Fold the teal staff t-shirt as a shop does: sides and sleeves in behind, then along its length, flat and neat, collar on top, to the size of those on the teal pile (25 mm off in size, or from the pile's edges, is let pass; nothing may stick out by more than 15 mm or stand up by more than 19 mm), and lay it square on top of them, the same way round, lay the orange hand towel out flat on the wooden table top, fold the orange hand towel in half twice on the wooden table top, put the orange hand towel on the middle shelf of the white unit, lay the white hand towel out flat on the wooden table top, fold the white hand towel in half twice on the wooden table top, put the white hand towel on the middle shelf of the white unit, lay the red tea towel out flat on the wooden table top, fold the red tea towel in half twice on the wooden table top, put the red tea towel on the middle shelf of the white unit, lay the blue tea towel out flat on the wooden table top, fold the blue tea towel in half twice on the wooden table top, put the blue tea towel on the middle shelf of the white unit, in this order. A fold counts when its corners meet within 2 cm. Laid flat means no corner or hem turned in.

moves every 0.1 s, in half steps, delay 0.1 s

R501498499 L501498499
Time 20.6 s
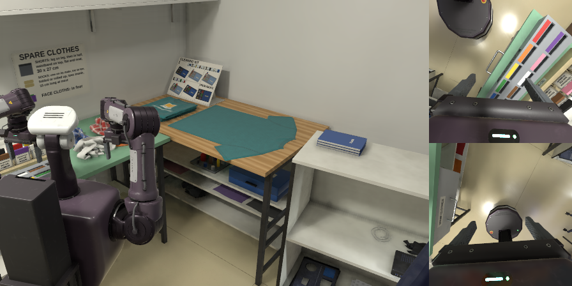C525 R417672566500600500598500480110e455599489 L322672563500600500402500520110e304607489

L501496499
R502494496e500494503 L502492496e500494503
R502486496e500486503 L502486496e500486503
R502478496e498480504 L500478497e500480503
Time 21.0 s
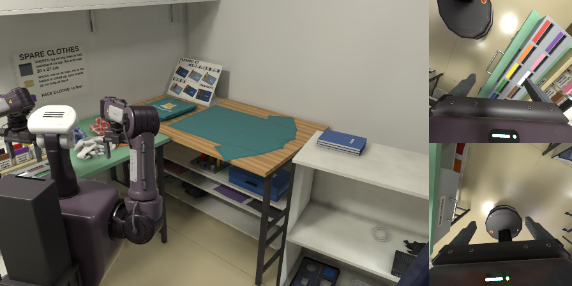C525 R417671566500600500598500480110e455598489 L322671563500600500402500520110e304606489

R501472499e498476504 L501472499e501474504
R501466499e498468504 L501466499e500468506
R501462499e498462504 L503462497e498462504
R503456497e497460503 L502456496e501458501
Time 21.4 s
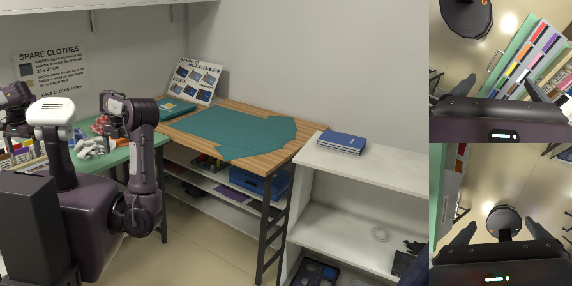C525 R417664566500600500598500480110e455591489 L322664563500600500402500520110e304599489

R502450496e496460501 L500450497e507456502
R502448496e494460500 L501446499e508454503
R501452499e496460501 L503450497e505456503
R501458499e497460503 L503458497e501458504
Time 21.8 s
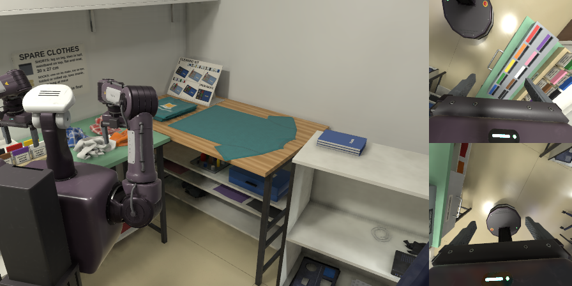C525 R417652566500600500598500480110e454581488 L322652563500600500402500520110e306589489

R500460497e498460504 L500460497e498460504
R500460497e500460506 L500460497e498460504
R502460496e500460506 L500458497e500458503
R503458497e500460503 L503456497e501458504
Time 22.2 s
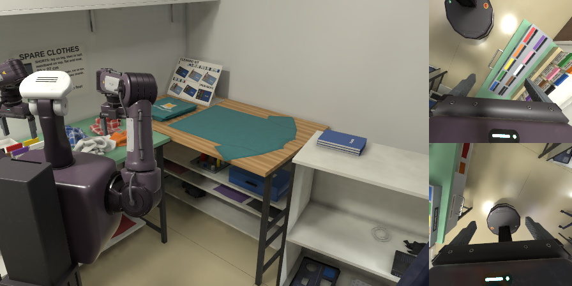C525 R417644566500600500598500480110e454572488 L322644563500600500402500520110e305580489

R503456497e497460503 L503456497e503458503
R503458497e497460503 L503458497e501460504
R500456497e497460503 L500458497e501458504
R500458497e498460504 L500458497e500458503
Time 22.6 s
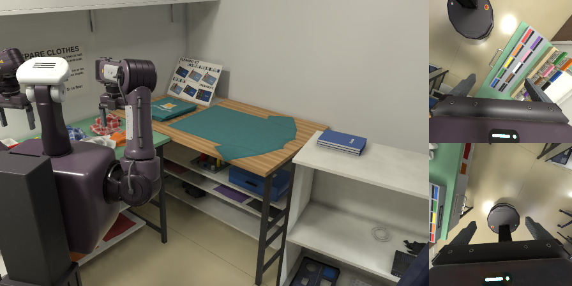C525 R417635566500600500598500480110e454563488 L322635563500600500402500520110e305571489

R500456497e498460504 L503456497e501458504
R503458497e498460504 L503458497e501460504
R503460497e498462504 L502458496e501460504
R503462497e498462504 L502460496e500460503
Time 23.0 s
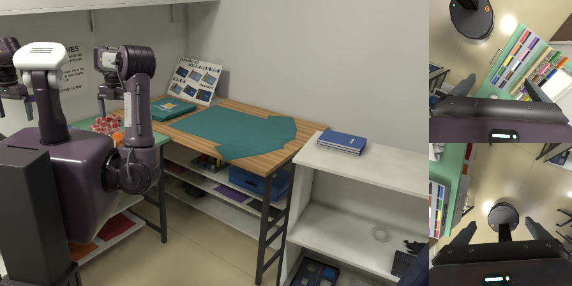C525 R417626566500600500598500480110e454554488 L322626562500600500402500520110e305561489

R500456497e497460503 L501456499e501458504
R502456496e498460504 L501456499e501458504
R503460497e498460504 L502458496e501460504
R503462497e498462504 L502460496e498460504
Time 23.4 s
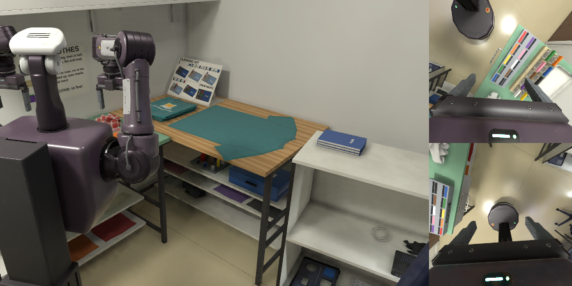C525 R417616566500600500598500480110e454545488 L322616563500600500402500520110e305552489

R502456496e498460504 L503456497e501458504
R500456497e498460504 L503458497e501458504
R501456499e497460503 L502456496e501458504
R503460497e498460504 L500458497e500460506
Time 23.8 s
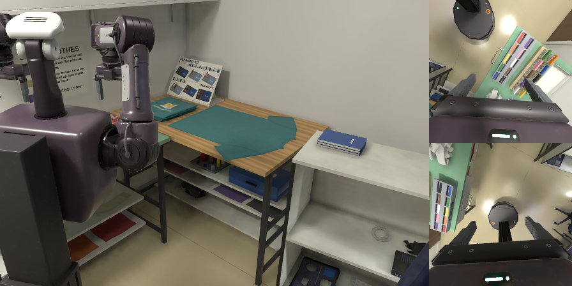C525 R417607566500600500598500480110e454536488 L322608562500600500402500520110e305543489

R502458496e498460504 L501458499e501458504
R502458496e498460504 L503458497e501458504
R503458497e498460504 L502456496e501458504
R503458497e498460504 L502458496e501458504
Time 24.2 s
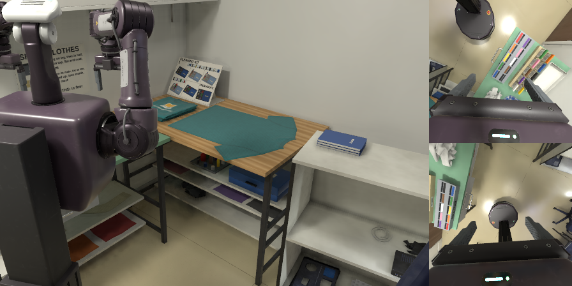C525 R417598566500600500598500480110e454526488 L322598563500600500402500520110e305534489

R502456496e498460504 L502456496e501458504
R502456496e497460503 L503454497e502458506
R502458496e498462504 L503458497e501460504
R503460497e497462505 L502460496e501460504
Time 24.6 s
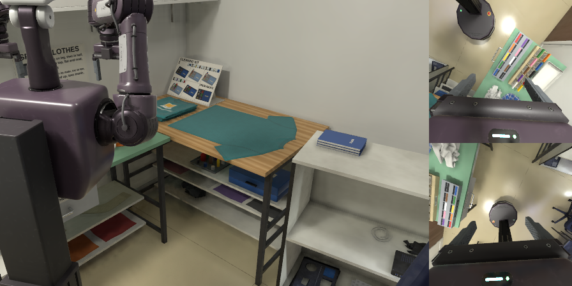C525 R417588566500600500598500480110e455517488 L322588563500600500402500520110e305525489

R501460499e497462505 L500458497e501460504
R502460496e498462504 L501458499e501460504
R502460496e498462504 L503460497e501460504
R503460497e498462504 L502460496e501460504
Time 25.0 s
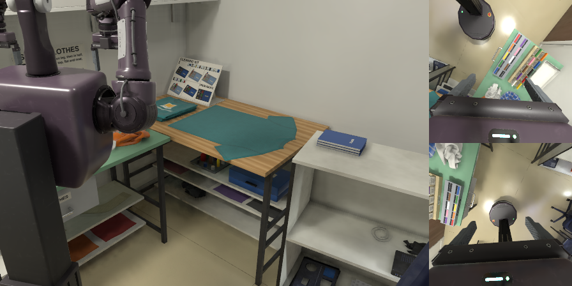C525 R417579566500600500598500480110e455509488 L322579563500600500402500520110e305516489

R503462497e498462504 L502462496e498462504
R502470496e501462507 L502468496e494464505
R502476496e501470507 L503476497e494472505
R502482496e500482506 L503482497e497482505
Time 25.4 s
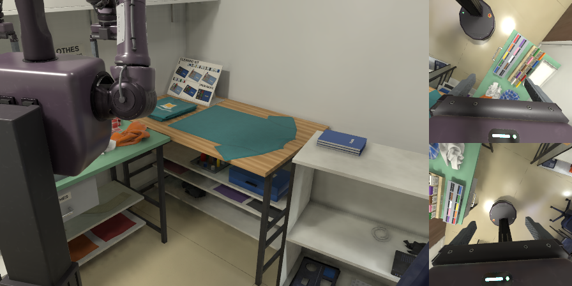C525 R417573566500600500598500480110e455500489 L322573563500600500402500520110e304509489

R503488497e498492504 L502488496e501490504
hold
L503496497
hold
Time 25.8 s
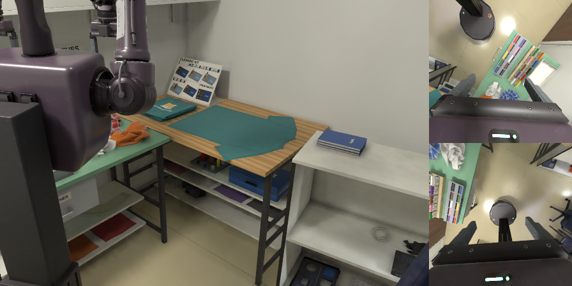C525 R417573566500600500598500480110e455499489 L322573563500600500402500520110e304507489

hold
hold
B501500500
B504500499
B507501497
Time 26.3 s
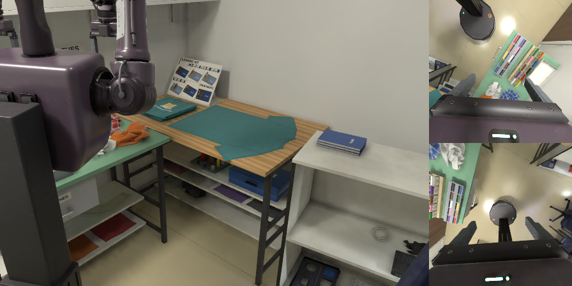C525 R417572567500600500598500480110e455499489 L322572563500600500402500520110e304507490

R503500500 B511501496
B515502494
B518502493
B521502492
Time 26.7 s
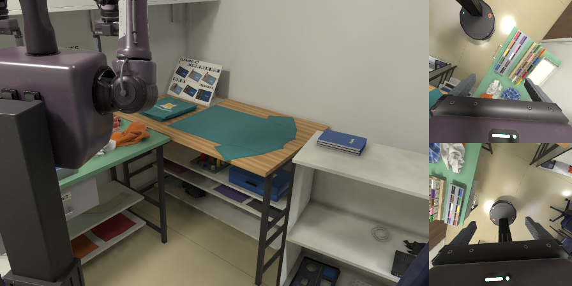C525 R419573573500600500598500478110e456499495 L325573571500600500402500522110e306507498

B525502491
B528503490
B531503489
B534503487
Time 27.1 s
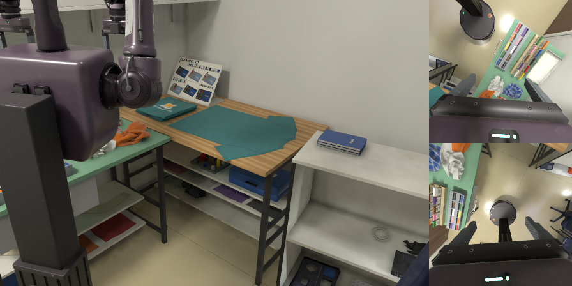C525 R425572585500600500597500475110e459499505 L330572587500600500403500525110e308507512

B537504486
B540504486
B542504485
B544504483
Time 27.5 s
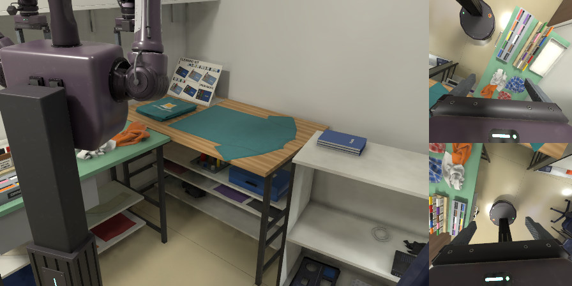C525 R433573602500600500595500470110e463499520 L338573608500600500405500530110e313507534

B546504482
B548504482
B550505482
B551505481
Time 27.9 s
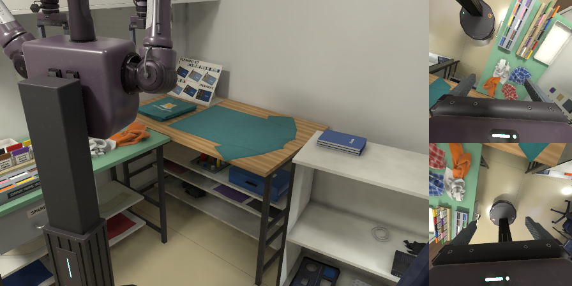C525 R442572619500600500594500466110e469499537 L348572629500600500406500534110e320507559

B553505481
B553505481
B554505480
B555504479
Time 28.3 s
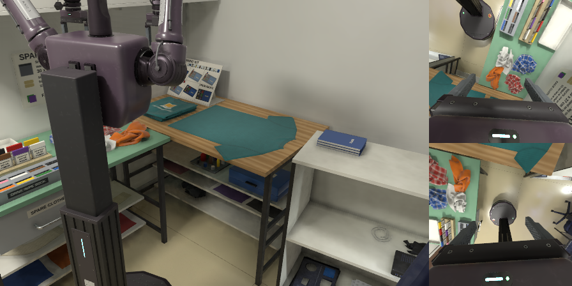C525 R456572642500600500591500459110e476499556 L363573659500600500409500541110e329507587

B555504479
B555505480
B555505480
B554505480
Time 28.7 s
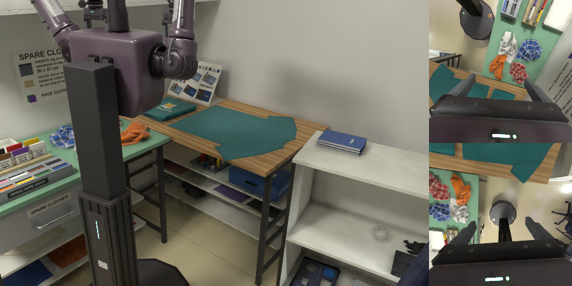C525 R470572660500600500589500454110e486499575 L378572682500600500411500546110e340507615

B554505480
B553505481
B552505481
B550504481
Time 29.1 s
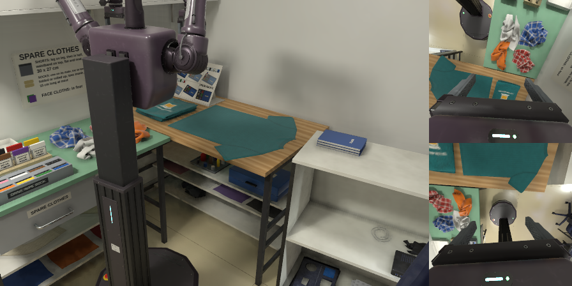C525 R484573679500600499586500449110e496499593 L394573706500600500414500551110e353507642

B549504482
B547504483
B544504483
B542504484
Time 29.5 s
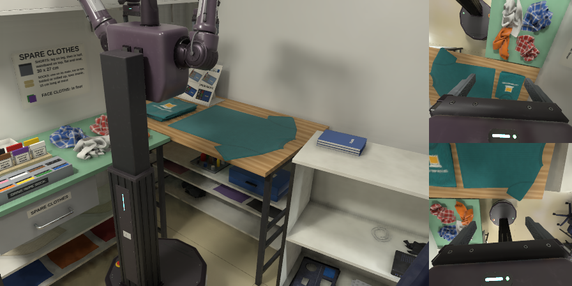C525 R499573694500600500583500444110e505499608 L410572727500600500417500556110e366507665

B540504485
B538504486
B535504487
B532503489
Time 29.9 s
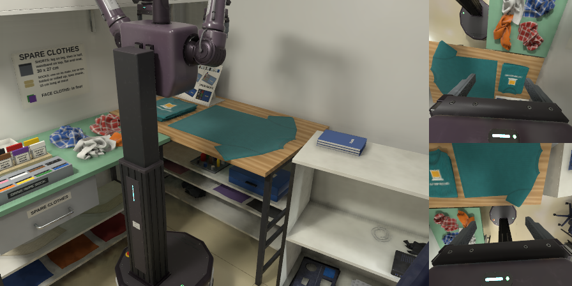C525 R512572708500600500580500441110e514499620 L425573745500600500420500560110e376507683

B528502490
B525502491
B522503491
B519502493
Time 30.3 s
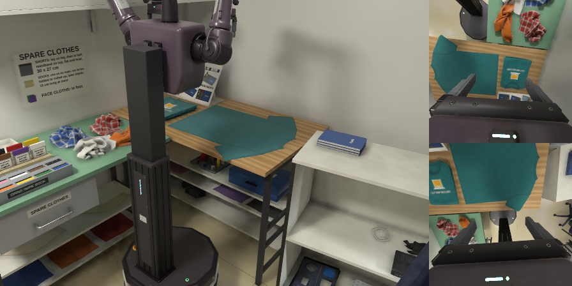C525 R520572714500600500579500439110e520499628 L434572753500600500421500561110e384507695

B516501494
B512501496
B508501497
B505501498
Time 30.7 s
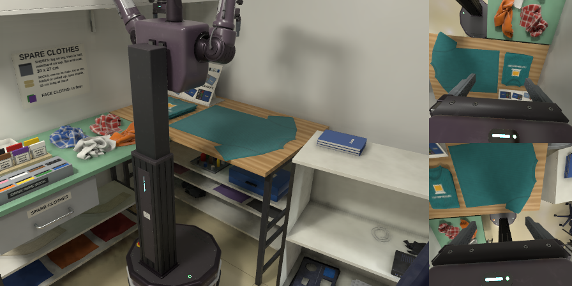C525 R524573718500600499578500437110e523499631 L439573759500600500422500563110e388507700

hold
hold
hold
hold
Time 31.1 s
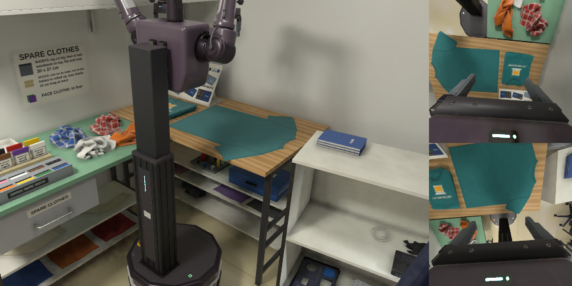C525 R524572718500600500578500437110e523499632 L438572758500600500422500563110e389507701

hold
hold
hold
R500502497
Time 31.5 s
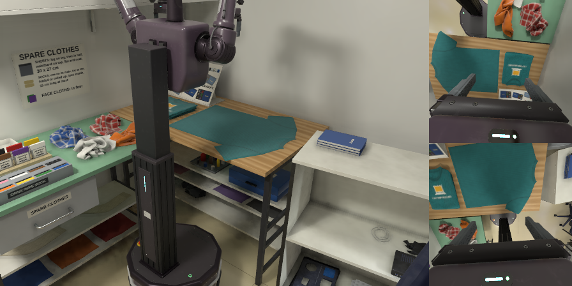C525 R525573719500600500578500437110e523499632 L439572759500600500422500563110e389507701

R499508499501502501500
R499514501503504503500
R500520506503504503500
R502526509503504503500
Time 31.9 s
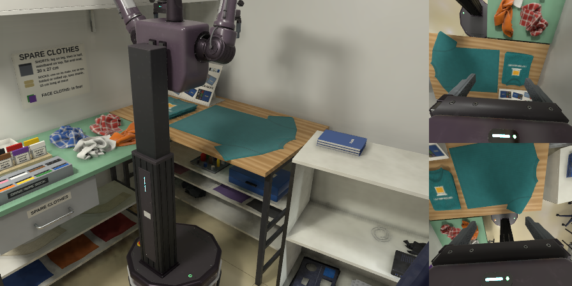C525 R524576720498600501576502435110e525500633 L439572759500600500422500563110e389507701

R501530513504506504500
R498536513505508506500
R498542513505510506500
R496546514505510506500
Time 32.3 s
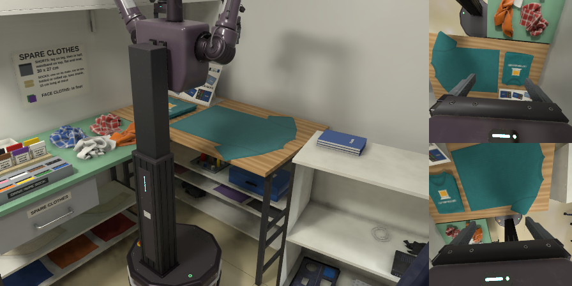C525 R524585724494600504572507431110e531503637 L439572759500600500422500563110e389507701

R493550517505512509500
R492554518506514510500
R492558518506516510500e548534527
R489560518508518512500e552540529
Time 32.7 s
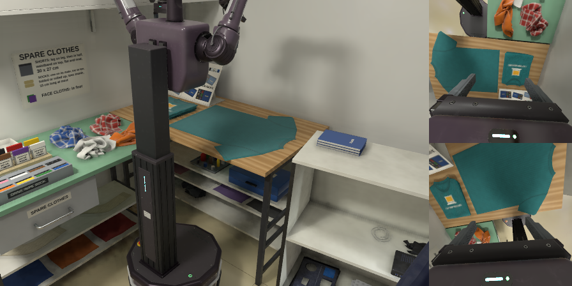C525 R522596728488599509564514424110e540509642 L439572759500600500422500563110e389507701

R488564516509520513500e552544526
R484566515508522515500e549548526
R481568514508524515500e549552526
R481568514509528516500e551558524
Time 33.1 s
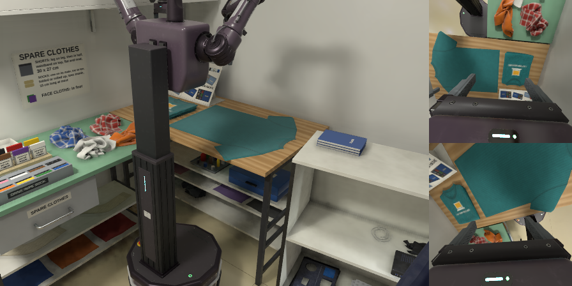C525 R519611732480597517548524416110e551519647 L439572759500600500422500563110e389507701

R479568513509532519500e553564520
R480570510507534520500e551572519
R481568509507536520500e549576516
R481566506507540520500e546580510
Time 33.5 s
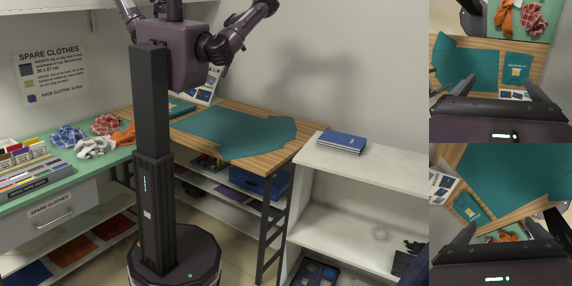C525 R514627736472592528521534408110e563534651 L439572759500600500422500563110e389507701

R483566502504542520500e545586506
R485566498503544521500e541590501
R489566497503548521500e539594495
R493566493501552523500e535596488
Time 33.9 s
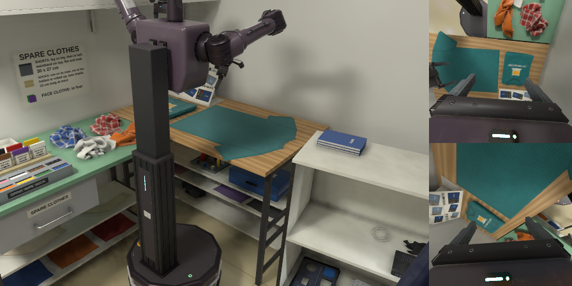C525 R511644736470586542477536410110e572553651 L439572759500600500422500563110e389507701

R498566486501554523500e528598483
R504564480500556521500e526596475
R510564472499558520500e519598467
R515564465497560518500e514596461
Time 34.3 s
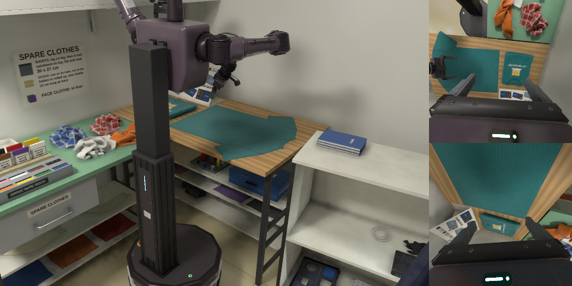C525 R512658732477582553436528429110e578574645 L439572759500600500422500563110e389507701

R518564460496562520500e507592456
R514560455495562521500e501588453
R506554452494564524500e494588451
R494544454495564528500e490582450
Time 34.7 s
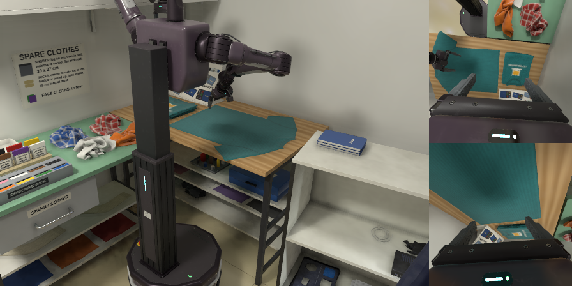C525 R514671723490582557406511467110e578594635 L439572759500600500422500563110e389507701

R481532461498566537500e485578449
R469520468500568545500e477572450
R463510477500568551500e472568450
R460500485501570558500e467566451
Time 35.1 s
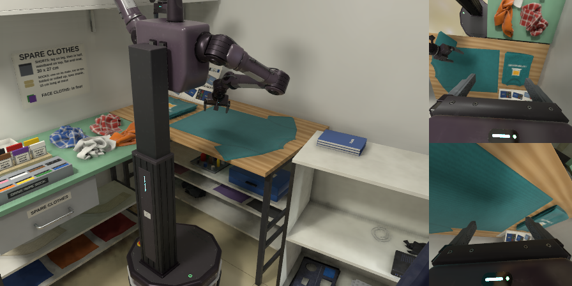C525 R509675717492580560403481512110e573610623 L439572759500600500422500563110e389507701

R464494489501574561500e465562451
R471490491499574562500e461556449
R479490489499574562500e458550446
R491496484498576561500e458544444
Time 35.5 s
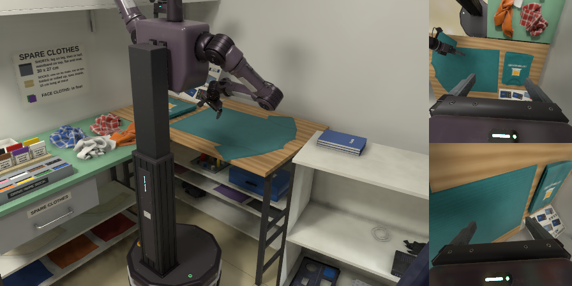C525 R502674715491576565451440563110e565623612 L439572759500600500422500563110e389507701

R503500479495576558500e458538444
R511504477494576553500e458532444
R517508471493574552500e455528443
R522512464491574550500e457522442
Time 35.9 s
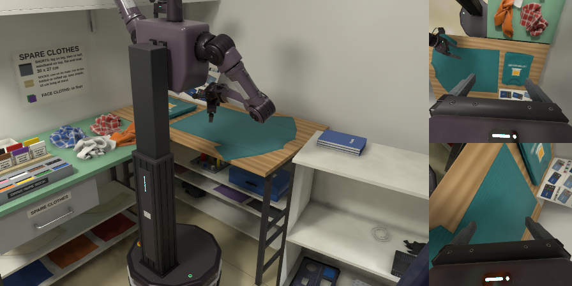C525 R505675710497577564520438576110e555631599 L439572759500600500422500563110e389507701

R528518459490572546500e458516444
R530520455490570543500e458512446
R530524449489570539500e458508446
R530524447489568536500e461502449
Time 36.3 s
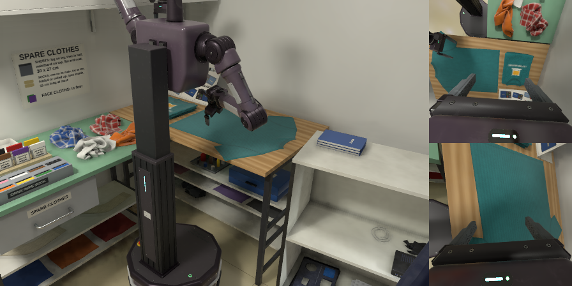C525 R511680699504582557574459553110e546633586 L439572759500600500422500563110e389507701

R529526442490566533500e462498451
R529526439488564529500e464496454
R528524438489560526500e466494458
R526524439490558522500e468492461
